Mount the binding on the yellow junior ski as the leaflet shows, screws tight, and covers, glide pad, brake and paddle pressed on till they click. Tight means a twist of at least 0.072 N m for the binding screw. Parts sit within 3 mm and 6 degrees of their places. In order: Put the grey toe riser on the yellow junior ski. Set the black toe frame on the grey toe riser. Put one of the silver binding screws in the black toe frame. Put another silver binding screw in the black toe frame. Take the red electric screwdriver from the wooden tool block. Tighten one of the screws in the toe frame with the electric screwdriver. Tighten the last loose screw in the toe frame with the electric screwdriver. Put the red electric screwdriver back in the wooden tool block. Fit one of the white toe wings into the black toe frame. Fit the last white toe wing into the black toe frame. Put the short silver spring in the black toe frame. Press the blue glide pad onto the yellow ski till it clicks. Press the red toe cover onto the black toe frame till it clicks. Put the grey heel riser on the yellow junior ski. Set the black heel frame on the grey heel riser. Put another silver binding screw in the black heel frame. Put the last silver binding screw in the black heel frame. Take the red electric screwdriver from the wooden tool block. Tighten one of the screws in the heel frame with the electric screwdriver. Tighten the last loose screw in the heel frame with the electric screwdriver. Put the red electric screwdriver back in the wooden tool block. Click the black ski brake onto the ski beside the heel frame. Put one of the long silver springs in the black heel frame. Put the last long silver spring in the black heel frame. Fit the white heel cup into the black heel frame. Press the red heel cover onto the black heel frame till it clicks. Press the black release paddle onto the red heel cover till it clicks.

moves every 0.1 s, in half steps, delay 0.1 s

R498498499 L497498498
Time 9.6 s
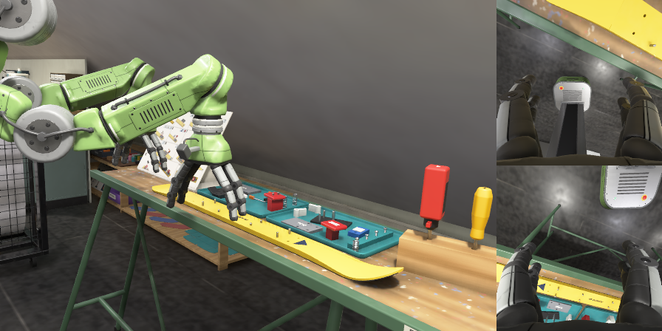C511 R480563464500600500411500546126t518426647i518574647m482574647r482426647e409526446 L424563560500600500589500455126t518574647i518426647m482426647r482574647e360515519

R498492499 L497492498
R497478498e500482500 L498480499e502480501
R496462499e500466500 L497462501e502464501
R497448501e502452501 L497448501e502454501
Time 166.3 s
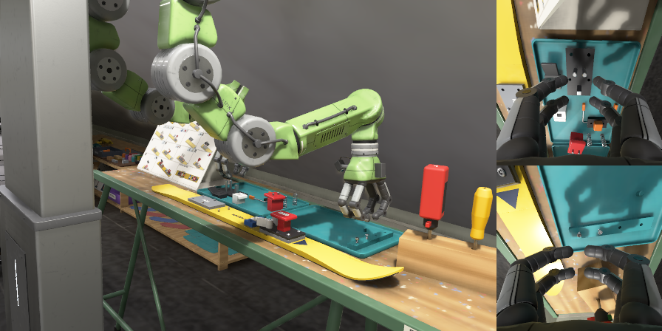C511 R569576488506599488584501555014t518485630i518515630m482514630r482485630e498527460 L490576601500600500576500565037t518528647i518475647m482475647r482525647e435520547

L497524495
L497532495
L498536498
L498532498
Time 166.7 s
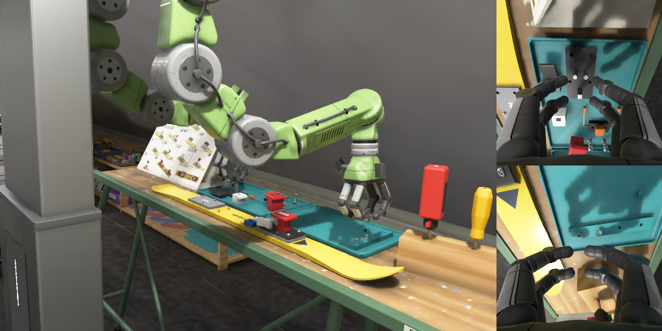C511 R569576488506599488584501555014t518485630i518515630m482514630r482485630e498527460 L490580600500600500577500564034t518525647i518475647m482475647r482525647e435521547

L498524498
L498512500
hold
hold
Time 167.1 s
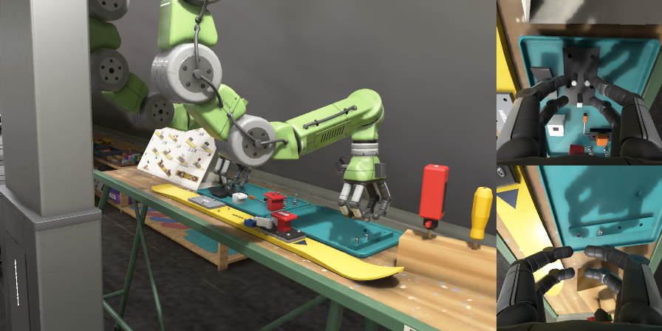C511 R569576488506599488584501555014t518485630i518515630m482514630r482485630e498527460 L490586600500600500576500564034t518525647i518475647m482475647r482525647e435522547

hold
Lt500495500i500505500m500505500r500495500
hold
Lt500495500i500506500m500505500r500495500
Lt500499500i500506500m500505500r500495500
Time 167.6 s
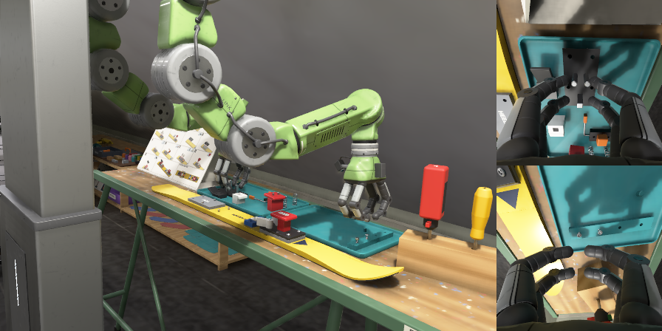C511 R569576488506599488584501555014t518485630i518515630m482514630r482485630e498527460 L490586600500600500576500564028t518522647i518478647m482478647r482522647e434523547

Li500506500m500505500r500495500
Lt500501500i500501500m500505500r500495500
Lm500505500r500495500
Lm500505500r500495500
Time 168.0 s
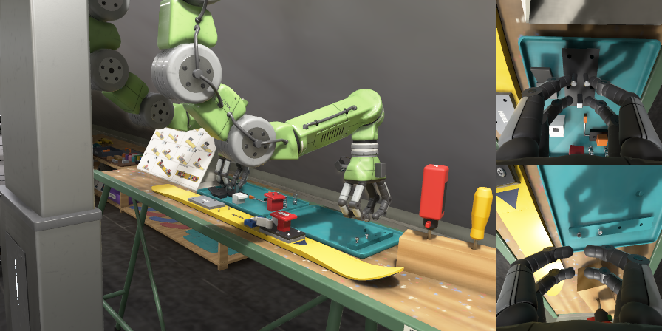C511 R569576488506599488584501555014t518485630i518515630m482514630r482485630e498527460 L490586600500600500576500564024t518522647i518481647m482483647r482517647e434523547

Lm500505500r500495500
Lm500506500r500494500
Lm500506500r500500499
Lt500499499i500502499m500501499r500498499
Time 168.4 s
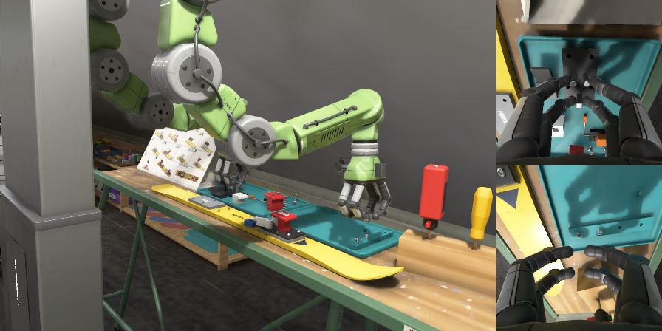C511 R569576488506599488584501555014t518485630i518515630m482514630r482485630e498527460 L490586600500600500576500564025t518522647i518480647m482489647r482513647e434522547

Lt500493498i500510497m500508496r500490496
Lt500488496i500517493m500515492r500482492
Lt500485495i500521491m500520490r500478490
Lt500489496i500518493m500517492r500482492
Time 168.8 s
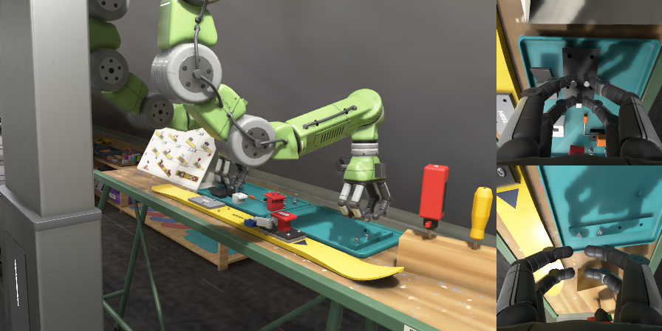C511 R569576488506599488584501555014t518485630i518515630m482514630r482485630e498527460 L490586600500600500576500564021t518520646i518483646m482490646r482511646e434523547

L498494500t500491497i500514495m500514494r500486494
L498488500
L498484498
L498482498
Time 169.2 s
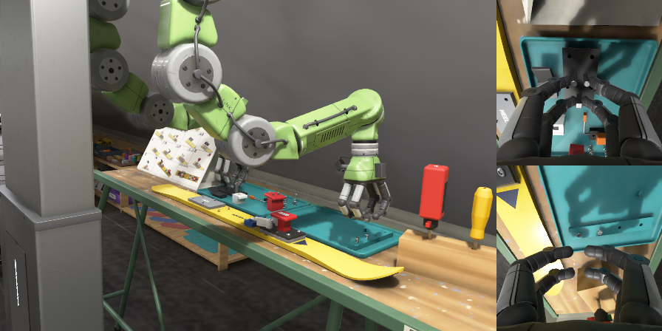C511 R569576488506599488584501555014t518485630i518515630m482514630r482485630e498527460 L490584600500600500576500564021t518519646i518483646m482490646r482511646e434522547

L498476498
L498466500
L494460480i500515494m500515493r500485493
L485462450t500489496i500517493m500517492r500483492
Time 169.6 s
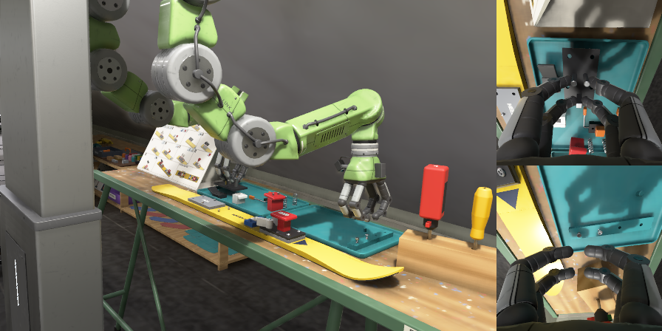C511 R569576488506599488584501555014t518485630i518515630m482514630r482485630e498527460 L490579600500600500576500564021t518519646i518483646m482490646r482511646e434521547

L474472414t500488495i500519492m500519491r500481491
L464486387t500487495i500520492m500520490r500480490
L460494376
L460500376
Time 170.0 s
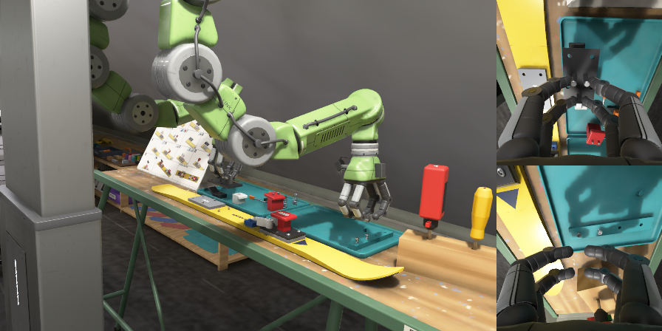C511 R569576488506599488584501555014t518485630i518515630m482514630r482485630e498527460 L485574582500600501576499564020t518519646i518483646m482490646r482511646e426523536

L465502392
L474506414
L481508437
L486512455
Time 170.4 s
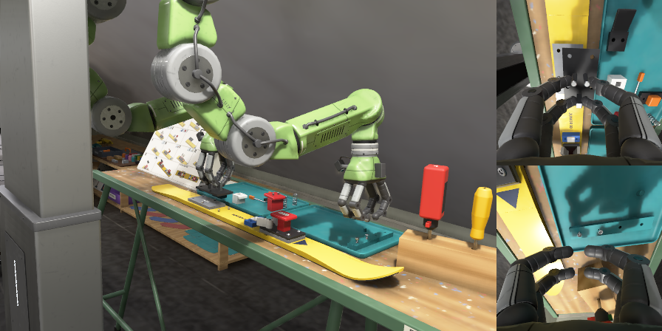C511 R569576488506599488584501555014t518485630i518515630m482514630r482485630e498527460 L479574561500600501577499564020t518519646i518483646m482490646r482511646e413525525

L489510471
hold
L497500495
hold
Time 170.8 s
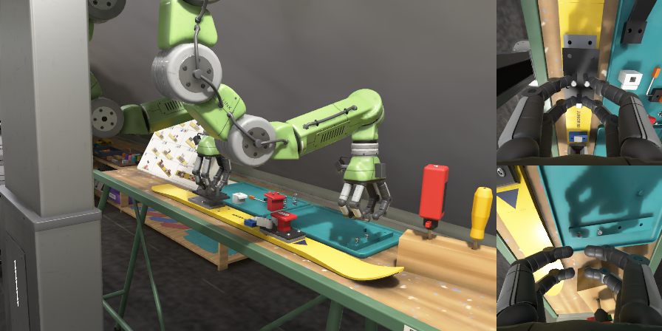C511 R569576488506599488584501555014t518485630i518515630m482514630r482485630e498527460 L477576556500600500576500564020t518519646i518483646m482490646r482511646e409526522

hold
L488502510500498500500
L480504519
L478510518
L483514513
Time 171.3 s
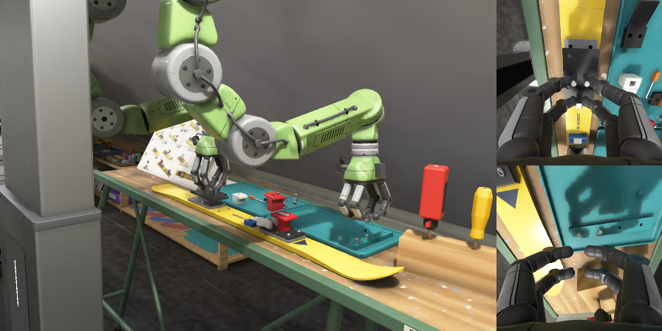C511 R569576488506599488584501555014t518485630i518515630m482514630r482485630e498527460 L475577558500600500576500565020t518519646i518483646m482490646r482511646e408526522

L491510506
L498502502
L500500500502500500500
hold
